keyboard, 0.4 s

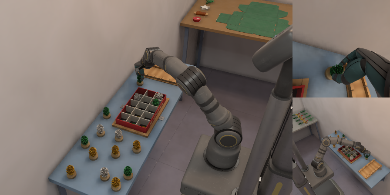R -34 922 1233, 0 100 0, -48 0 88, 13, tips 13 21 104, 13 57 105, 5 36 58. Base. Camera 966, 0 65 76, 100 0 0

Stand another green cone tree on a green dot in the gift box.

> d3 r29 s8 e1 x13 middle 0 0 -3
